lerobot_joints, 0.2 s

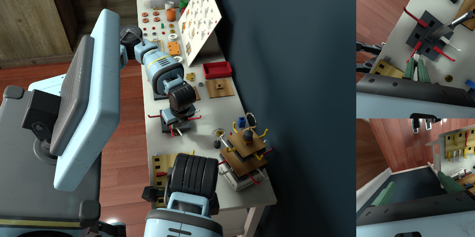R joints 154 44 -95 112 -55 100 -110, 388 -189 1182, 0 0 -100, 0 100 0, 110. L joints 126 56 -105 122 91 -99 -4, 398 301 950, -10 27 -96, 94 35 0, 11. Torso joints 425. Base. Camera 342 -451 1837, 6 66 -75, 99 -13 -3
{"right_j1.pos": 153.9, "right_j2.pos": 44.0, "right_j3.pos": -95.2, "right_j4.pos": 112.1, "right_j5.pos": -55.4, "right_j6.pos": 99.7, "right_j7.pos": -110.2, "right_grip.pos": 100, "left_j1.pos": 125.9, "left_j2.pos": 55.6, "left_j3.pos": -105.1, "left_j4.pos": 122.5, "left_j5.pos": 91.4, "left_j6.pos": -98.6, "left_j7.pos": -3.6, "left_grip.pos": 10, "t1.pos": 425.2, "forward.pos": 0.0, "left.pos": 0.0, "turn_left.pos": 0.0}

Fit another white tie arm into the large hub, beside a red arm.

{"right_j1.pos": 153.9, "right_j2.pos": 44.0, "right_j3.pos": -95.2, "right_j4.pos": 112.1, "right_j5.pos": -55.4, "right_j6.pos": 99.7, "right_j7.pos": -110.2, "right_grip.pos": 100, "left_j1.pos": 126.0, "left_j2.pos": 58.0, "left_j3.pos": -105.2, "left_j4.pos": 122.4, "left_j5.pos": 87.7, "left_j6.pos": -98.4, "left_j7.pos": -15.8, "left_grip.pos": 0, "t1.pos": 425.2, "forward.pos": 0.0, "left.pos": 0.2, "turn_left.pos": 0.0}
